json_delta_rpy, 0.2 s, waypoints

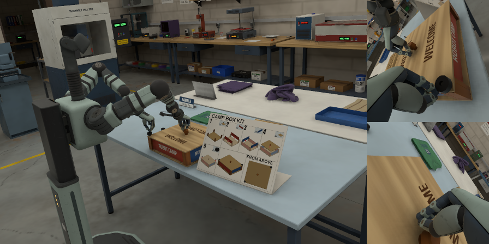R 577 -142 913, 2 2 -100, 96 26 2, 0, tips 11 35 103, 19 40 105, 4 43 105, -9 35 50. L 438 12 915, 0 0 -100, -66 75 0, 0, tips 14 -39 102, 21 -45 106, 4 -37 102, -8 -35 50. Base. Camera -476 -1592 1613, 55 76 -34, 78 -61 -10

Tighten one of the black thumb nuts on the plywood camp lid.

{"right": {"position": {"x": 0.3, "y": 0.7, "z": -2.7}, "thumb": {"thumb_x": 1.1, "thumb_y": 0.9, "thumb_z": -0.1}, "index": {"index_x": 1.0, "index_y": 2.2, "index_z": 0.7}, "middle": {"middle_x": 0.0, "middle_y": -0.8, "middle_z": -0.5}, "ring": {"ring_x": 0.0, "ring_y": 0.0, "ring_z": 0.1}}, "left": {"position": {"x": -1.2, "y": -0.8, "z": 8.4}, "rotation": {"roll": -0.1, "pitch": 0.1, "yaw": 0.1}, "thumb": {"thumb_x": -0.8, "thumb_y": 3.0, "thumb_z": 0.8}, "index": {"index_x": -0.4, "index_y": 1.2, "index_z": -0.6}, "middle": {"middle_x": 0.0, "middle_y": -3.9, "middle_z": 2.4}, "ring": {"ring_x": 0.0, "ring_y": 0.0, "ring_z": 0.1}}, "base": {"forward": 0.1, "left": -0.1, "turn_left": 0.0}}
